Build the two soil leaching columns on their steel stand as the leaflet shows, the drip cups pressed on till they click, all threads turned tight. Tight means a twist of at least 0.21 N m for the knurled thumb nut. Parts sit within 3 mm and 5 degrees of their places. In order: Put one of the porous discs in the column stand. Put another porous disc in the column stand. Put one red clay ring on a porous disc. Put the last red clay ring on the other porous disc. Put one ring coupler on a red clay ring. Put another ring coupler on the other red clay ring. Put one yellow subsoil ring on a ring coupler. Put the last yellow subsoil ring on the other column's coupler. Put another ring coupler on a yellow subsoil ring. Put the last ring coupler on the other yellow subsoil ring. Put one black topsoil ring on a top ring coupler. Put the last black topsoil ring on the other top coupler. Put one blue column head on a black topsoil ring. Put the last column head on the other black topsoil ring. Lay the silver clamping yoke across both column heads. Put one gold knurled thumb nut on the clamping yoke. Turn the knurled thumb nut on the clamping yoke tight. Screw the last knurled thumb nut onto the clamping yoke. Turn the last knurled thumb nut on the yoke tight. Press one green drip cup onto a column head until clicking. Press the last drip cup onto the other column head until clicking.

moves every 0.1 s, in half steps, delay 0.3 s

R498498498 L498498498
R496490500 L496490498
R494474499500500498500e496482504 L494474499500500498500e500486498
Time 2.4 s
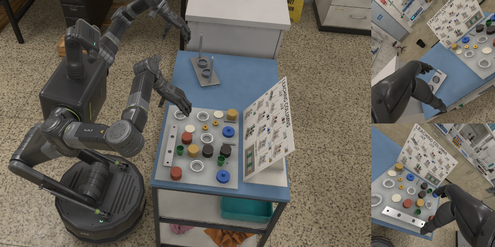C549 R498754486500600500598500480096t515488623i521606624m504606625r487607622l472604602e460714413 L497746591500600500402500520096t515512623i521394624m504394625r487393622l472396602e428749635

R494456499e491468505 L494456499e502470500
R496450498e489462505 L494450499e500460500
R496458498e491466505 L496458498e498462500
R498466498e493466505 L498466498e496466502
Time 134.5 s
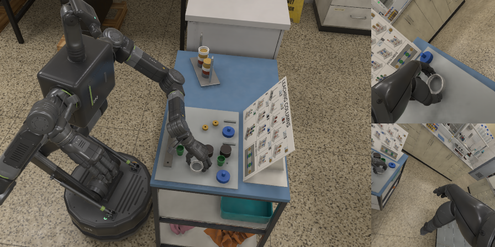C549 R441716388500600500595500468096t515488623i521606624m504606625r487607622l472604602e369723373 L524817457500600500408500539052t515488624i524420625m506421625r490460560l479460554e494774547

L489446545t501484498m500507499r500499499l500499498e516482538
L485448574500498500500e516486564
L482454597500494500500e510490583
L483462613500492500500r500499499e502494595
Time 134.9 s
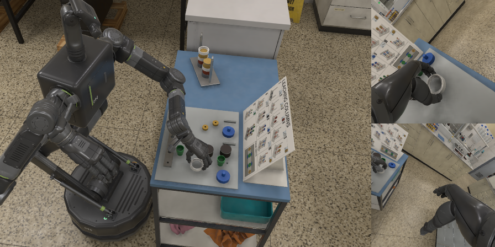C549 R441716388500600500595500468096t515488623i521606624m504606625r487607622l472604602e369723373 L524812458500600500408500539052t515488625i524420625m506421625r490459557l478459552e495773548

L487468619500490500500e495492601
L490476622501488503500e487488604
L493478621501486503500e482484606
L494480624502486501500
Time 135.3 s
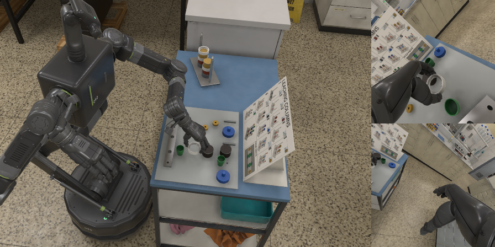C549 R441716388500600500595500468096t515488623i521606624m504606625r487607622l472604602e369723373 L521803476501600499407501536052t515488624i524420625m506421625r490458556l478458551e497771563

L496482625502486501500
L496482625502486501500
L498482624502486501500
L497484621500484500500
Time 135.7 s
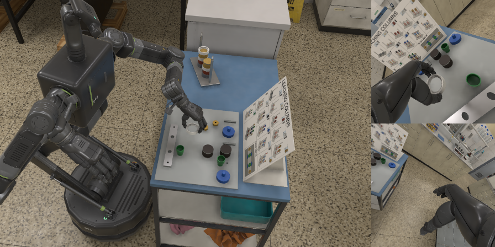C549 R441716388500600500595500468096t515488623i521606624m504606625r487607622l472604602e369723373 L519798500501600500404501528052t515488624i524420625m506421625r490458556l478458551e493768585

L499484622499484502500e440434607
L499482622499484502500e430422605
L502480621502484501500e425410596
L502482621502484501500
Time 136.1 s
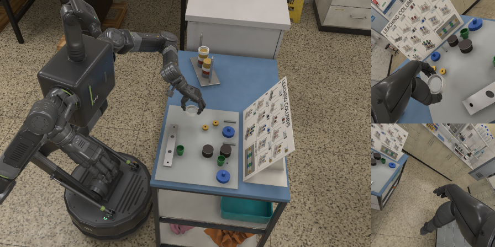C549 R441716388500600500595500468096t515488623i521606624m504606625r487607622l472604602e369723373 L518795525501600500402501518052t515488624i524420625m506421625r490458556l478458551e484761607

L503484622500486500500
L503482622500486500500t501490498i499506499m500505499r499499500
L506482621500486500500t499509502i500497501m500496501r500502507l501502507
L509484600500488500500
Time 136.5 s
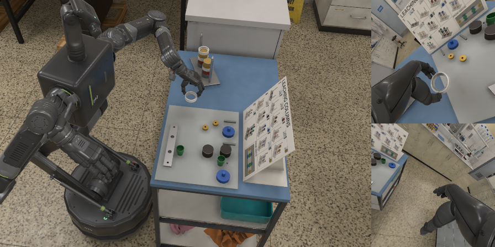C549 R441716388500600500595500468096t515488623i521606624m504606625r487607622l472604602e369723373 L518791549500600500400500507039t515479624i524424625m506426624r490458556l478458551e469743627

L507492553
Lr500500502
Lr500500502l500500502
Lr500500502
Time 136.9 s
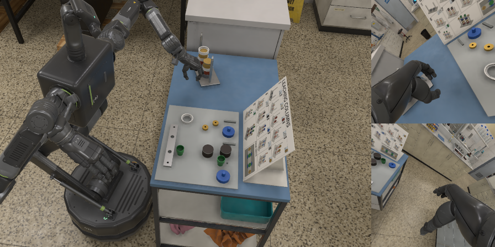C549 R441716389500600500595500468096t515488623i521606624m504606625r487607622l472604602e369723373 L519788572501600500400501498039t515479624i523425625m506425625r490460561l479460556e451721636

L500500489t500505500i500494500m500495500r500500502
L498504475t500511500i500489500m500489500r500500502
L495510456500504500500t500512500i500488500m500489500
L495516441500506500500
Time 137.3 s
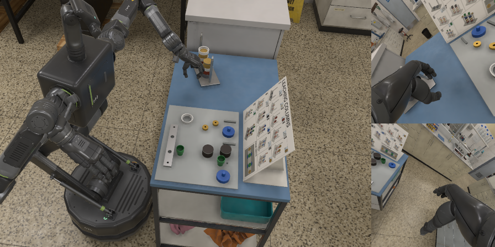C549 R441716388500600500595500468096t515488623i521606624m504606625r487607622l472604602e369723373 L519788574500600500400500497044t515483625i524424625m506424625r490460564l479461559e450719636

L495520426500508500500m500497500
L495524413500510500500
L492528403500514500500
L490530399500514500500
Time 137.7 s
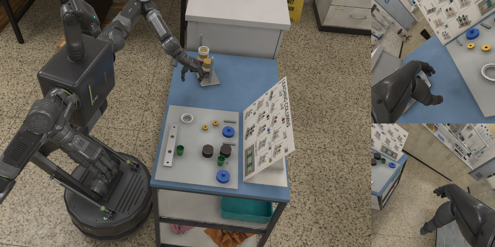C549 R441716389500600500595500468096t515488623i521606624m504606625r487607622l472604602e369723373 L518790566501600500400501499067t515494625i524412626m506412625r490460566l479461559e455726635

L486530402502514501500
L486530407502512501500
L489528416500510500500e547568433
L492526433e536550444
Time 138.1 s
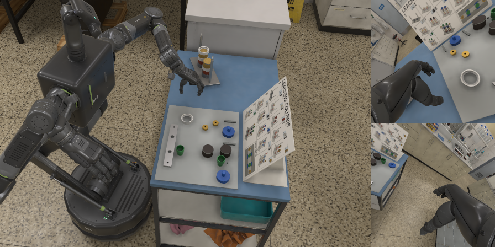C549 R441716388500600500595500468096t515488623i521606624m504606625r487607622l472604602e369723373 L516795548501600500400501508069t515496625i524411626m506411625r490460566l479461559e468746626

L493526456
L496526474
L498518490
L502508496
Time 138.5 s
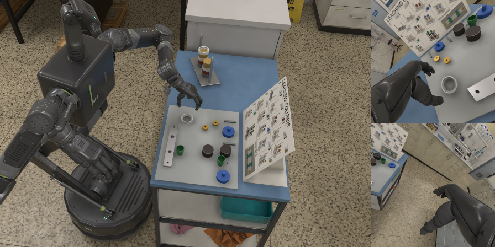C549 R441716388500600500595500468096t515488623i521606624m504606625r487607622l472604602e369723373 L514801531500600500401500514069t515496625i524411626m506411625r490460566l479461559e478760613

hold
hold
hold
hold
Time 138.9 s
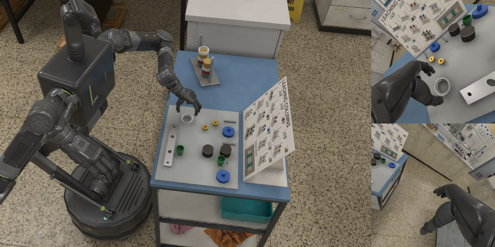C549 R441716388500600500595500468096t515488623i521606624m504606625r487607622l472604602e369723373 L513805527500600500401500514069t515496625i524411626m506411625r490460566l479461559e479764610

L499500502
L502500501
L502500501
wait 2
L502514501
L502530501
L499546502
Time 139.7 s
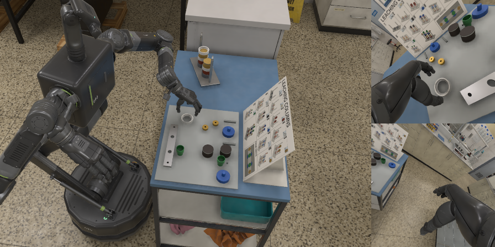C549 R441716388500600500595500468096t515488623i521606624m504606625r487607622l472604602e369723373 L514805527500600500401500514069t515496625i524411626m506411625r490460566l479461559e479764610

L499548502t500499500i500502500m500503500
L499542502t500497500i500503500
L502528501m500502500
L500514500t500501500i500501500
